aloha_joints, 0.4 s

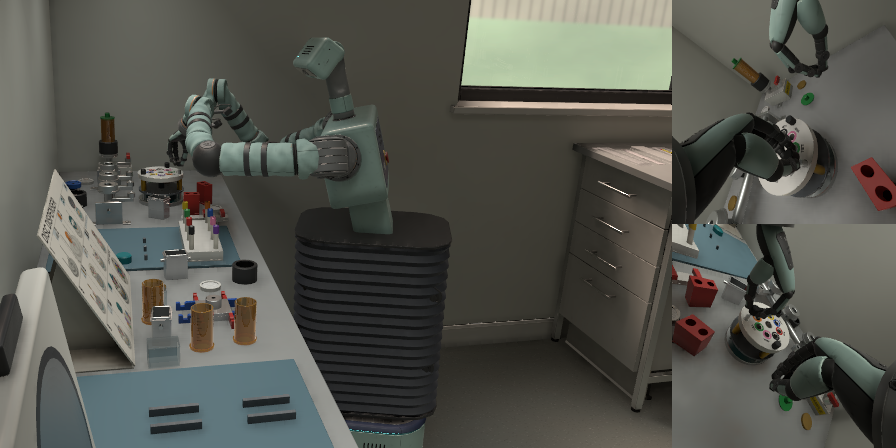R joints 63 35 1 101 104 -134 45, 589 -202 144, 0 0 -100, 76 65 0, 0, tips 14 34 104, 18 44 104, 3 44 104. L joints 96 28 -55 87 85 -96 74, 591 -67 129, -1 1 -100, -87 50 1, 8, tips 13 -30 104, 20 -51 105, 5 -49 105. Torso joints 141. Base. Camera -25 2100 713, 5 -95 -32, -99 -8 6
[1.678, 0.491, -0.960, 1.513, 1.491, -1.676, 1.285, 0.10, 0.013, -0.030, 0.104, 0.020, -0.051, 0.105, 0.005, -0.049, 0.105, 1.102, 0.615, 0.009, 1.762, 1.818, -2.337, 0.784, 0.00, 0.014, 0.034, 0.104, 0.018, 0.044, 0.104, 0.003, 0.044, 0.104, 0.141, 0.000, 0.000, 0.000]

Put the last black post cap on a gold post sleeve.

[1.664, 0.493, -0.960, 1.522, 1.474, -1.662, 1.284, 0.00, 0.015, -0.041, 0.100, 0.019, -0.044, 0.103, 0.005, -0.045, 0.103, 1.101, 0.615, 0.009, 1.762, 1.818, -2.337, 0.783, 0.00, 0.014, 0.036, 0.104, 0.018, 0.043, 0.104, 0.003, 0.044, 0.104, 0.141, 0.000, 0.000, 0.000]
